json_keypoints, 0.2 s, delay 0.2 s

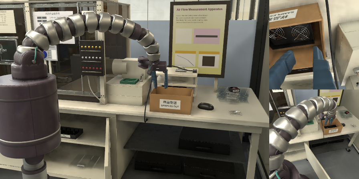R 809 69 466, 32 29 -90, -70 71 -2, 50. Camera -147 -1304 894, 48 84 -26, 87 -50 -1
{"arm": {"points": [770.6, 34.2, 573.8, 833.4, 44.6, 466.3, 784.1, 94.3, 465.1]}}

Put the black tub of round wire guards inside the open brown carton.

{"arm": {"points": [762.5, 21.6, 608.6, 823.3, 32.4, 499.9, 773.7, 81.8, 499.7]}}
